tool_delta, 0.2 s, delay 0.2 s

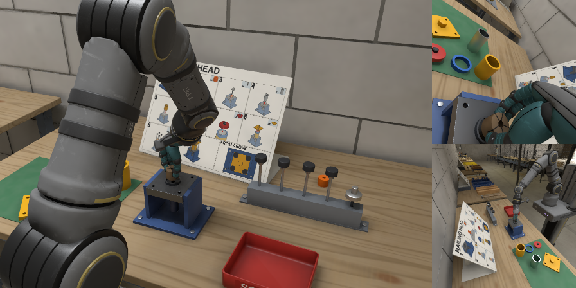R -96 473 763, 0 100 0, -49 0 87, 22, tips 13 21 104, 20 56 105, 5 56 105. Base. Camera 605, 0 47 88, 100 0 0

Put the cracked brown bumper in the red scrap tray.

R478435483500500519485t501513497i499493498m500493498
